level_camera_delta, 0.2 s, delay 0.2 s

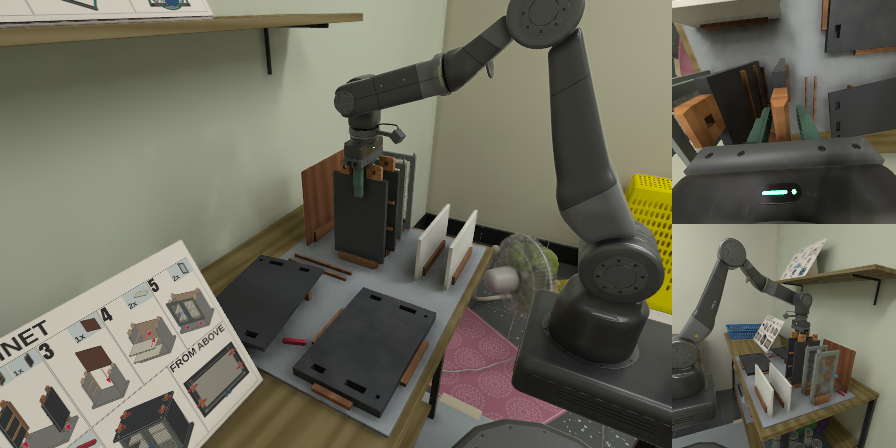R 60 389 896, 0 100 0, -52 0 -85, 36. Base. Camera 614, -1 48 88, 100 2 0

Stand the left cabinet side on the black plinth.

R500500500500500500465 B500500500
